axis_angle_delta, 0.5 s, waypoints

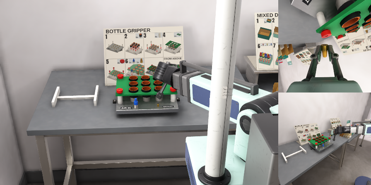R 679 178 149, 76 -34 -55, 55 79 27, 21. Camera -847 385 923, 88 -2 -48, -4 -100 -3

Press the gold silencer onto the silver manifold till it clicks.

position: -4.5 8.7 1.0; rotation: -0.45 -0.52 0.72 33.6; gripper: 1.0
